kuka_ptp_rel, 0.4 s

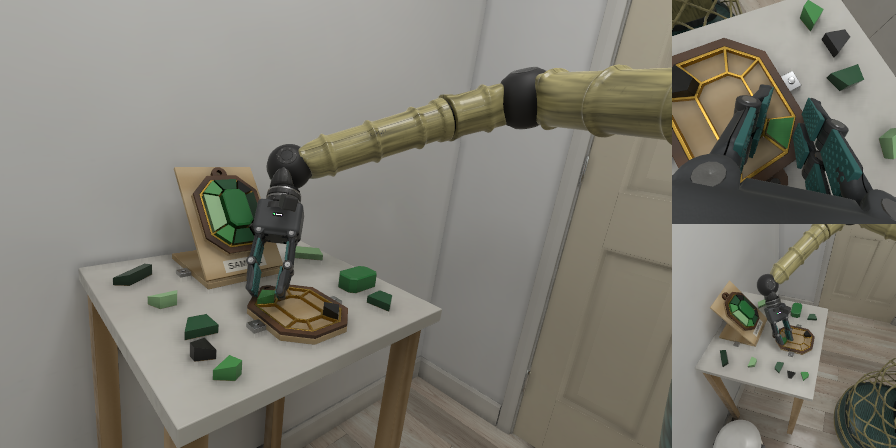R joints 95 31 66 92 136 64 -93, 692 4 46, -43 44 -79, 71 70 0, 35. Torso joints 627. Base. Camera 196 348 325, 69 -68 -26, -68 -73 11

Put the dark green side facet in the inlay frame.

PTP_REL {A1 2.73, A2 -2.38, A3 -0.18, A4 -0.47, A5 -0.26, A6 -0.47, A7 3.42}
GRIP(40.6)
SET_torso({t1 -0.8})
